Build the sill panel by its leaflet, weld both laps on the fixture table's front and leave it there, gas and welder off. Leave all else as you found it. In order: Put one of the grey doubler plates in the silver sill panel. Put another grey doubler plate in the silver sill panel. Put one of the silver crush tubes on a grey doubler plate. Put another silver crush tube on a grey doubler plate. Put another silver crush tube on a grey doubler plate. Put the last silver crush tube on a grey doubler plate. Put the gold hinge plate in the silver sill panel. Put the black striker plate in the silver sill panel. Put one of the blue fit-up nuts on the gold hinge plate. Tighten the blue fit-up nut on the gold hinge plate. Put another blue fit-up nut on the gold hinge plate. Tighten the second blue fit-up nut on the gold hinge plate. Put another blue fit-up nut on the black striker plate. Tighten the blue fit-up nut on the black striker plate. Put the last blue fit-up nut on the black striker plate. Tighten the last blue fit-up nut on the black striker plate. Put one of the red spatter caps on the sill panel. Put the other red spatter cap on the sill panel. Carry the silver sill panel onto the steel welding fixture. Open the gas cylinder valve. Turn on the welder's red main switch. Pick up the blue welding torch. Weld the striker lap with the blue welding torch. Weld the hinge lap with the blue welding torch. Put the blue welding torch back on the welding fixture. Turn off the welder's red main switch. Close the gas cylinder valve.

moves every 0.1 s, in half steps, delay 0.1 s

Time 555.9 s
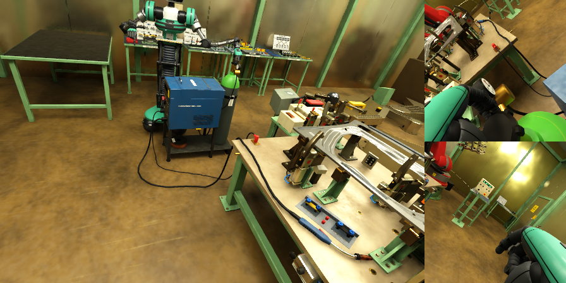C534 R342611774514587452525450417050t515502624i515591625m506543575r490540566l478539560e286604887 L576634831501600500480500598053t516490624i524421625m506422625r490457556l478458551e499609886

L496498505499558503500
L492498503499536503500t497490499i500507500m501505499
L488498503501518502500t498501500i501501500m501499500
Lt497501500i501501500m501497500
Lt497502500i501500500m501497500
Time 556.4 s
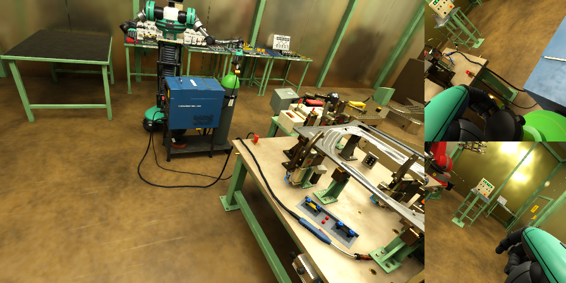C534 R343611774514587452525450417050t515502624i515591625m506543575r490540566l478539560e286604887 L577634831501600500514500599056t518490625i523418625m504421626r490457556l478458551e508599887

Lt499502500m500499500
L499500503501502502500t500502500i500499500m500498500
Lt500507500i500492500m500490500r500501504l501502502
Lt500511500i500484500m501483499l501503503
Lt499508500i500488500m501487500r500502507l500501505
